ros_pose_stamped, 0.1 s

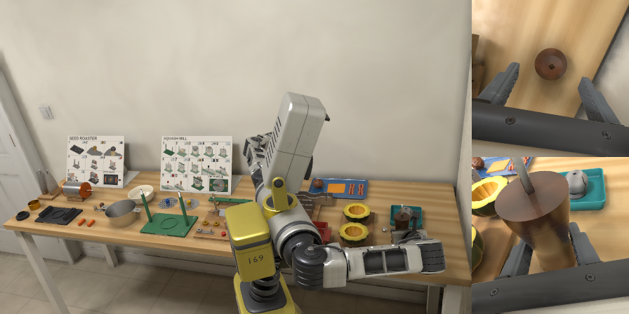R 512 136 70, 23 87 -43, 97 -26 0, 47. L 213 745 83, -24 10 -97, 38 93 0, 80. Base. Camera -162 -960 1080, 9 89 -45, 97 -18 -16
right_pose: {position: {x: 0.5122, y: 0.1359, z: 0.0701}, orientation: {x: -0.671, y: -0.512, z: -0.424, w: 0.327}}
right_gripper: {position: 0.0472}
left_pose: {position: {x: 0.2127, y: 0.7454, z: 0.0829}, orientation: {x: -0.191, y: -0.973, z: -0.026, w: 0.129}}
left_gripper: {position: 0.0796}
base: {forward: 0.0000, left: 0.0000, turn_left: 0.000}

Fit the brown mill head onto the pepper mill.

right_pose: {position: {x: 0.5124, y: 0.1361, z: 0.0703}, orientation: {x: -0.671, y: -0.512, z: -0.425, w: 0.326}}
right_gripper: {position: 0.0372}
left_pose: {position: {x: 0.2054, y: 0.7497, z: 0.0717}, orientation: {x: -0.240, y: -0.962, z: -0.032, w: 0.128}}
base: {forward: -0.0002, left: 0.0000, turn_left: 0.000}
